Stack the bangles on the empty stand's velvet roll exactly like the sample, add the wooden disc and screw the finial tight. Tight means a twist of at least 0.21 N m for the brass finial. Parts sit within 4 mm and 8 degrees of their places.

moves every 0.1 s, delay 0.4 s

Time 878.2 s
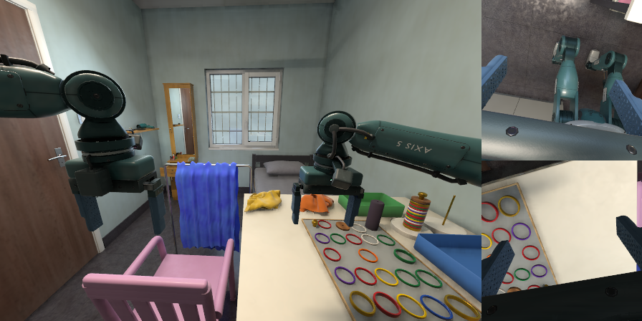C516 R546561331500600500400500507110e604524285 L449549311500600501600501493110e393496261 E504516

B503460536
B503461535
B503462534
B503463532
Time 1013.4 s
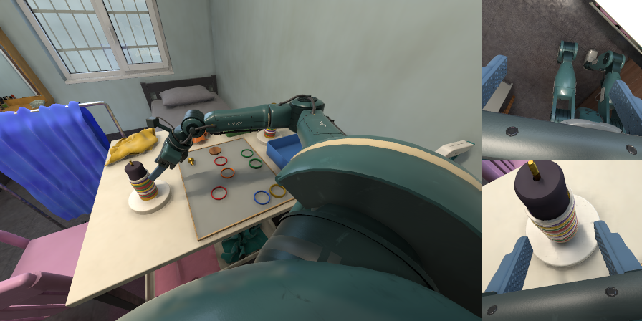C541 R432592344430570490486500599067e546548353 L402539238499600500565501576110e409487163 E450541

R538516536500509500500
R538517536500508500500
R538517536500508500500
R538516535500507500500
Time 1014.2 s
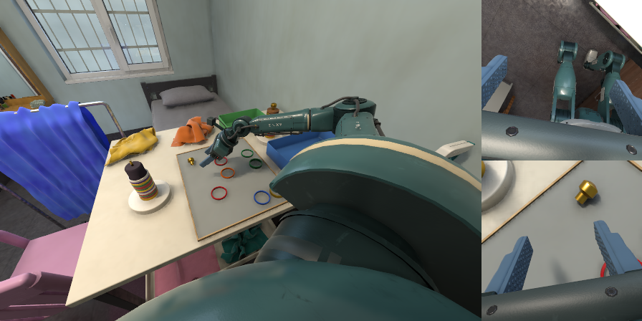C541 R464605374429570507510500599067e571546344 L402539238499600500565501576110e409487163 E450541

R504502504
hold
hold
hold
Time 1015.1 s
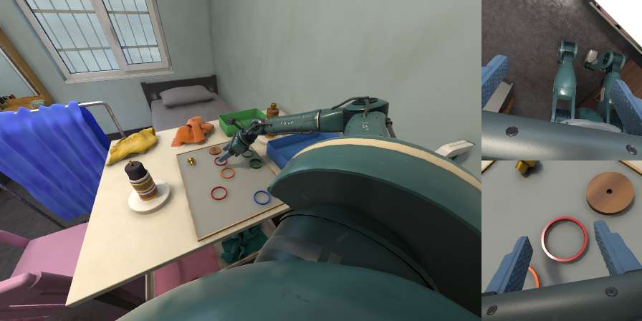C541 R478611388430571512518500598067e575545341 L402539238499600500565501576110e409487163 E450541

R499509500
hold
R500501500
R500500500500500500483
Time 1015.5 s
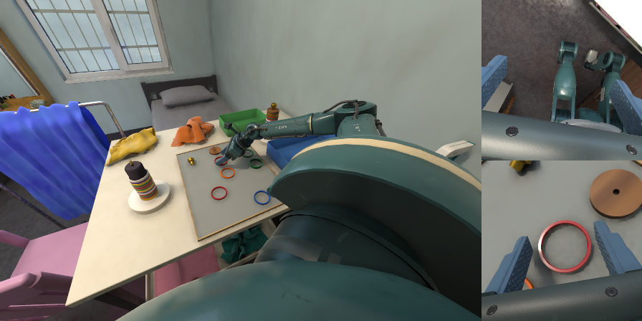C541 R475617388430571512518500598067e571548343 L402539238499600500565501576110e409487163 E450541

R500500500
hold
hold
hold
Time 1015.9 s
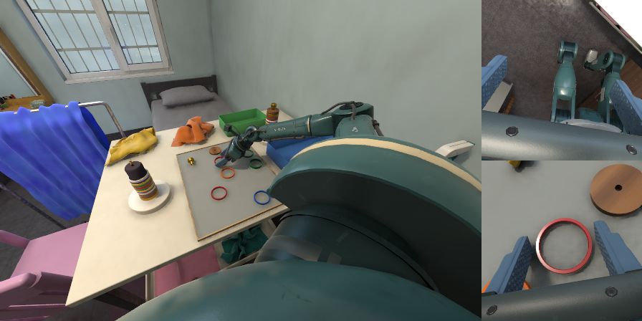C541 R474619388430571512518500598067e570549344 L402539238499600500565501576110e409487163 E450541

hold
R498485499
R494471496500499500500
R484464487500497500500
R473467477500494500500e496493504
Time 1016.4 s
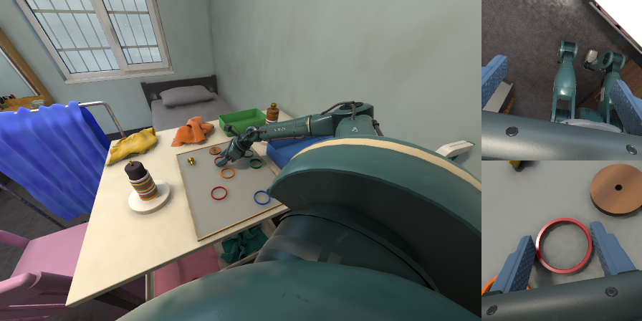C541 R474619388430571512518500598060e570549344 L402539238499600500565501576110e409487163 E450541

R466469472500493500500
R465469472500493500500
R465471471500493500500
R465471471500493500500
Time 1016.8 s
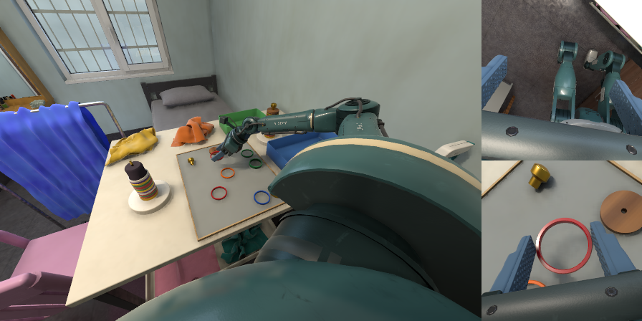C541 R471609386430571511516500599060e572546343 L402539238499600500565501576110e409487163 E450541

R465470471499493500500
R465470471499493500500
R464471471500493500500
R464472470500493500500e468492510
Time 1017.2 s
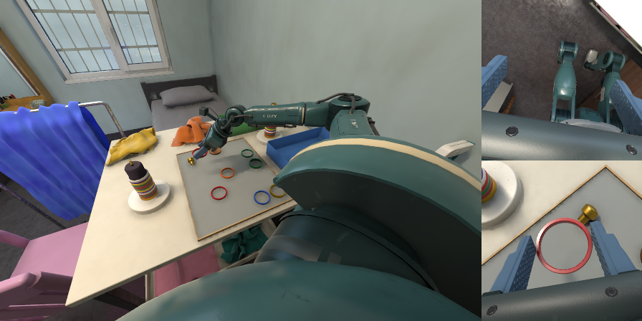C541 R455594372429571503505500600060e566545346 L402539238499600500565501576110e409486163 E450541

R463475470500493501500
R462479469500493501500
R461486468500494500500
R461491468500496500500
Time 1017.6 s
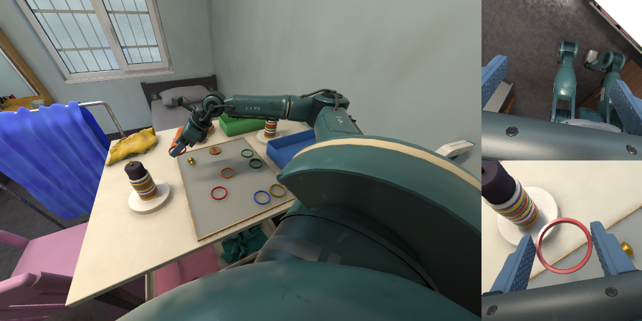C541 R442583361430571497496500600060e555544350 L402539238499600500565501576110e409486163 E450541

R467497472500497500500
R475500480
R487501489500499501500
R496501496
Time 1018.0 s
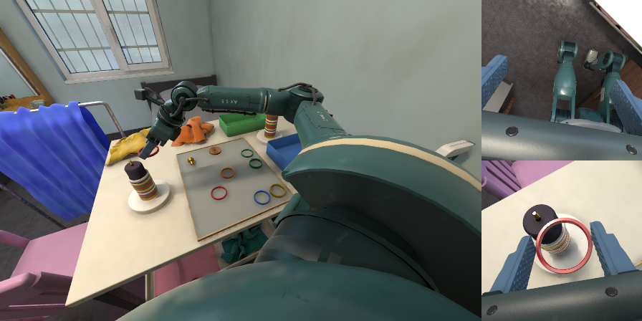C541 R424574346430571489485500599060e540542354 L402539238499600500565501576110e409486163 E450541

hold
R500500500
R500501500
R500509500
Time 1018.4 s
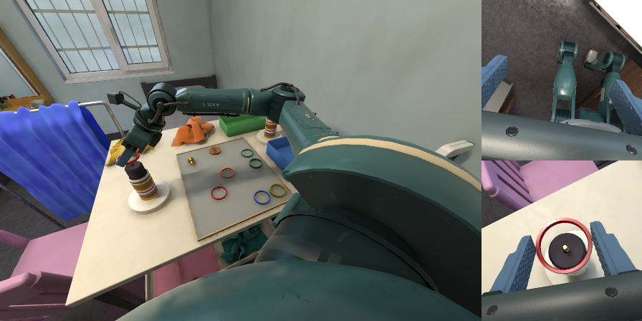C541 R416574339430571488483500599060e529542354 L402539238499600500565501576110e409486163 E450541

R501519500
R500522500
R500520500
R500520500e501503500
R501521500e501503500
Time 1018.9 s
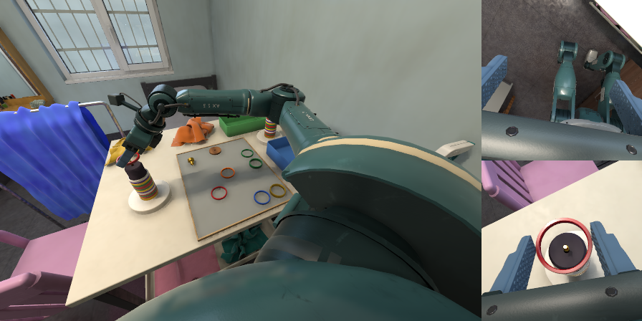C541 R416574339430570488483500599060e529542354 L402539238499600500565501576110e409486163 E450541

R500517501e500504500
R500512500e498507499
R500506500e498505499
R500502500
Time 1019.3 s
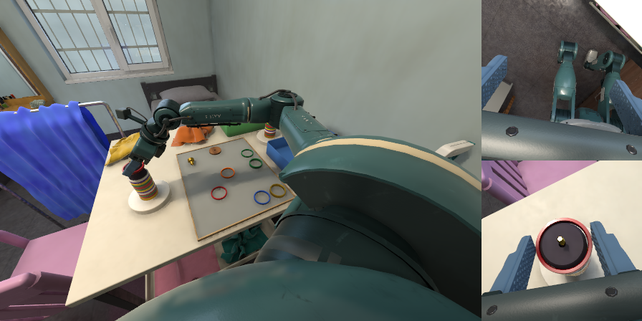C541 R416584339430571488483500598060e529545354 L402539238499600500565501576110e409487163 E450541

hold
hold
R500500500500500499514
R500500500500500499507
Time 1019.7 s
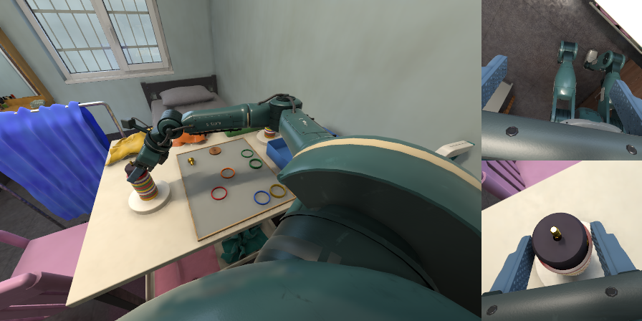C541 R416590339430570488483500599060e529548353 L402539238499600500565501576110e409487163 E450541

R500500500500500500500
hold
R503500501
R516498503
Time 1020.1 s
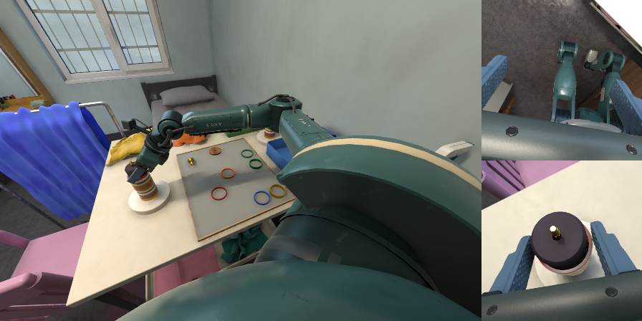C541 R416590339430570488483500599060e529548353 L402540238499600500565501576110e409487163 E450541

R531496506500501500500
R539496510500505500500
R538499514500510500500
R531503517500514500500
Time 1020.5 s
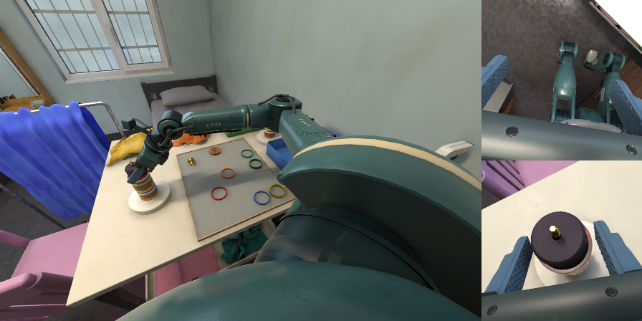C541 R416590339430571488483500599067e529548353 L402540238499600500565501576110e409487163 E450541

R525506519500517500500
R522507520500519500500
R522507520500520500500
R523507520500519500500
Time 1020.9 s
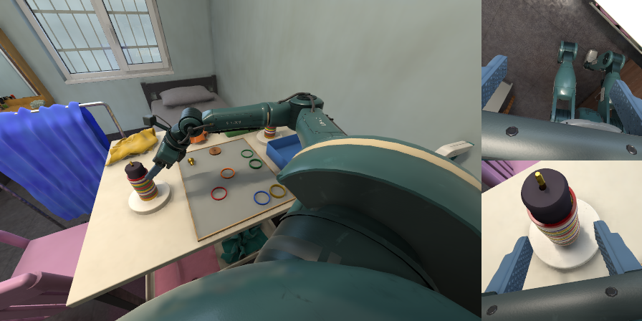C541 R430589343430571493490500600067e544547353 L402540238499600500565501576110e409487163 E450541

R523507520500519500500
R523508520500519500500
R523507519500519500500
R524507519500520499500
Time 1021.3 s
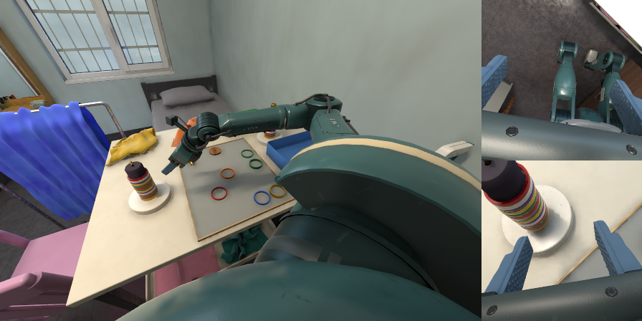C541 R441592351430571512517500599067e554547351 L402540238499600500565501576110e409487163 E450541

R524507519500520499500
R524507519500519500500
R524507519500519500500
R524507519500519500500
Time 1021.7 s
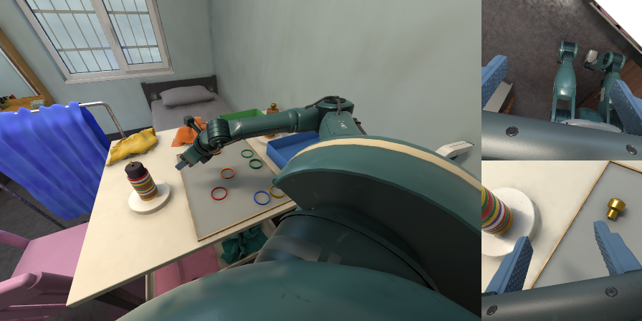C541 R450595360436570531543500590067e560547349 L402540238499600500565501576110e409487163 E450541

R525508518500519500500e503497499
R525507518500519500500
R525506518500519500500
R525507518500520500500
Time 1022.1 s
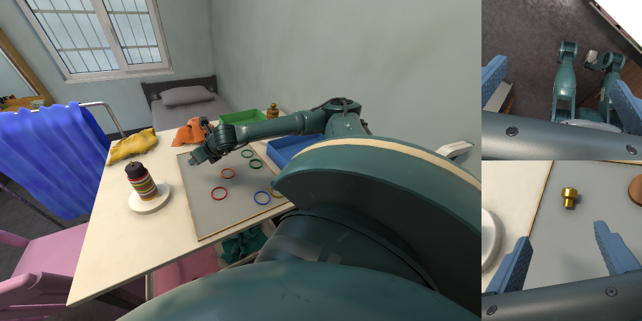C541 R460598368448571547567500574067e564548347 L402540238499600500565501576110e409487163 E450541

R525508518500520500500
R525507518500519499500
R525507517500519499500
R526507517501519500500
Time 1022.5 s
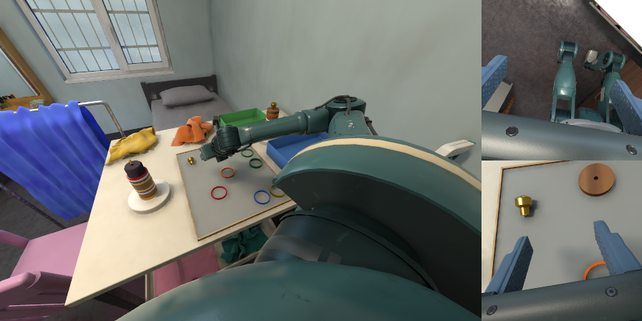C541 R470599375460571558583501556067e566546347 L402539238499600500565501576110e409486163 E450541

R526508517501519500500
R528508519500519500500
R530509520500519500500
R533509522500519500500
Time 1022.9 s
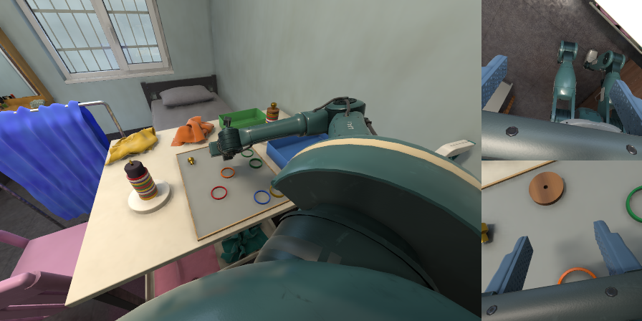C541 R482603383481571568596500526067e565547347 L402539238499600500565501576110e409486163 E450541

R533509523500519500500
R529508520500516500500
R522506516500512499500
R512503509500507499500
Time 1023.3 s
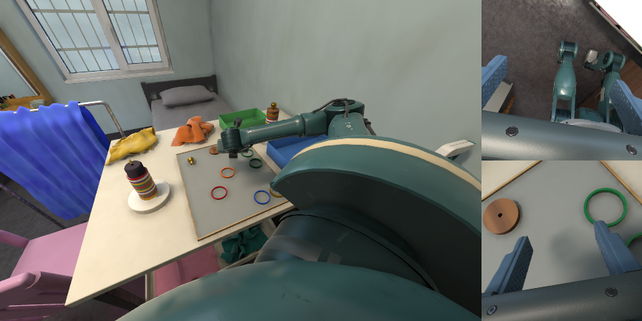C541 R493607391501571571600500499067e566548346 L402539238499600500565501576110e409486163 E450541

R504501503500502500500
hold
hold
R501509505
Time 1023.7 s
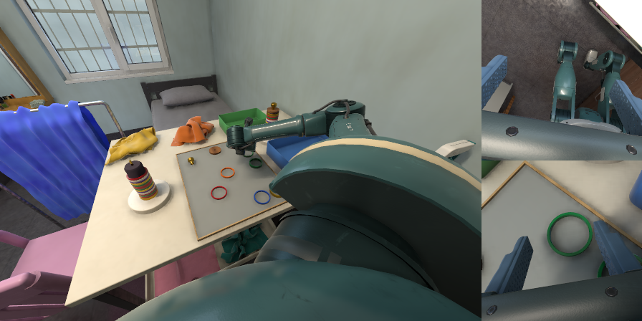C541 R505610400517571569597500476067e566548346 L402539238499600500565501576110e409486163 E450541

R502517510
R502520509
R501516504
R501509501
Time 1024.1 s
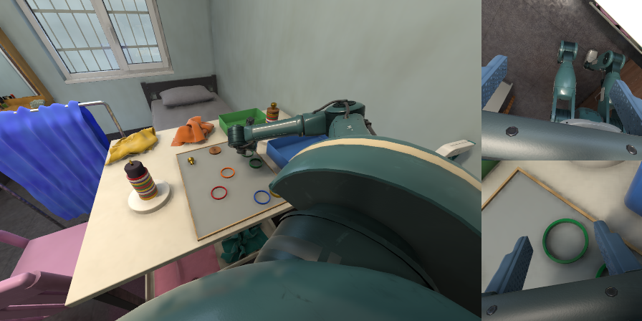C541 R507610401519571568596500474067e566548346 L402539238499600500565501576110e409486163 E450541

R500503500
hold
hold
R500500500500500500483
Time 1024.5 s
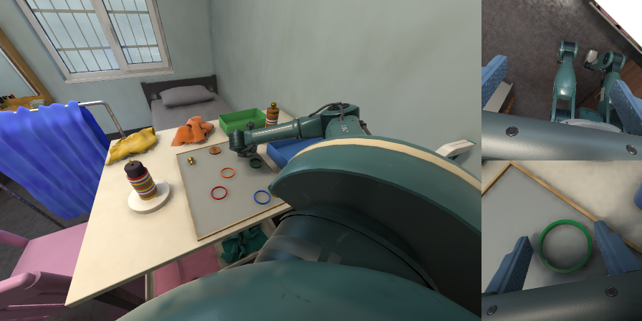C541 R507617404519571568596500474067e564551347 L402539238499600500565501576110e409486163 E450541

hold
hold
hold
hold
hold
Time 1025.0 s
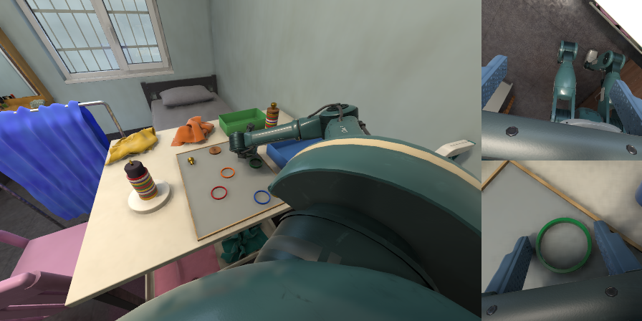C541 R507618404519571568597500474065e564551347 L402539238499600500565501576110e409486163 E450541

R497485499500499500504
R492470495500497500500
R481467488500491500500e505489499
R470475480500484500500e502491500
R462479477500480500500
